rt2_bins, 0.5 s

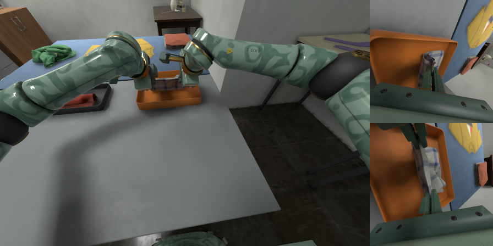R 705 -46 68, 64 21 -74, 75 3 66, 4. L 703 69 69, 66 -15 -74, 75 4 66, 4. Base. Camera 250 -9 346, 62 -7 -78, -11 -99 0

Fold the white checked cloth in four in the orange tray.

0 172 130 179 128 144 129 240 172 130 180 129 142 129 242 128 128 128
